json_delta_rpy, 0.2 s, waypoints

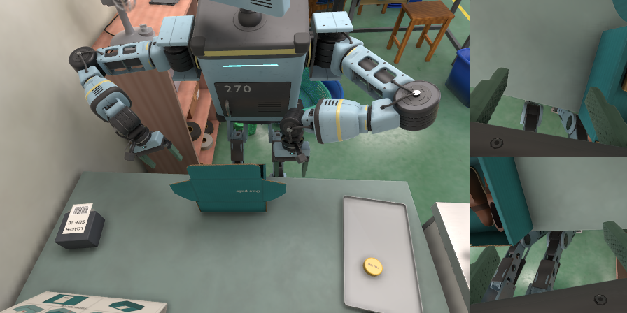R 316 -308 507, 5 35 -94, 5 -94 -35, 110. L 326 138 469, 24 1 -97, 6 -100 1, 82. Base. Camera 872 75 1280, -60 -13 -79, -10 99 -9

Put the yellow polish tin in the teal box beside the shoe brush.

{"right": {"position": {"x": 0.3, "y": 0.2, "z": -0.1}, "rotation": {"roll": -0.1, "pitch": 0.0, "yaw": 0.0}}, "left": {"position": {"x": 20.2, "y": 46.1, "z": -1.2}, "rotation": {"roll": 0.0, "pitch": 0.0, "yaw": 0.1}, "grip": 0.77}, "base": {"forward": -0.1, "left": 0.0, "turn_left": 0.0}}
